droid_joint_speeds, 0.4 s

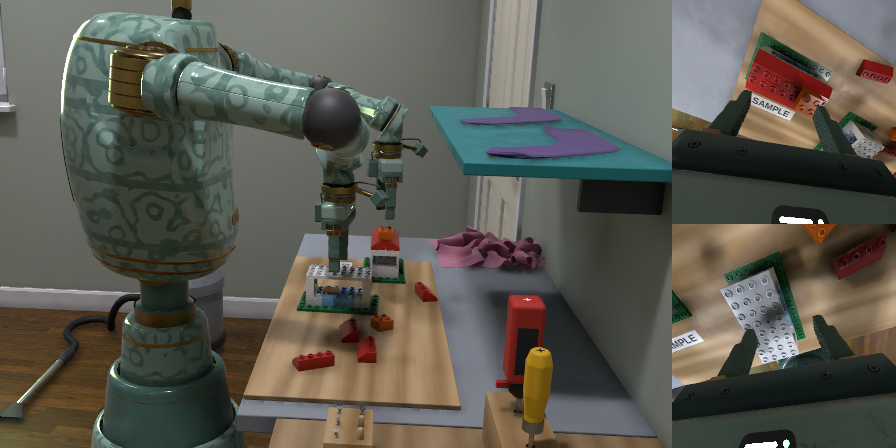R joints 89 17 -110 109 -129 85 -101, 359 -31 113, 1 0 -100, -13 -99 -1, 70. L joints 77 48 -84 106 109 -105 105, 448 229 157, 0 1 -100, 24 -97 -1, 78. Torso joints 382. Base. Camera 433 -1426 551, -6 97 -25, 100 6 2

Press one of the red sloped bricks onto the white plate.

[0.03, 0.69, -0.02, 0.47, -0.15, 0.04, 0.52, 0.36, 0.08, -0.63, -0.10, -0.34, -0.01, -0.03, 0.32, 0.29, -0.003, 0.000, 0.000, 0.000]
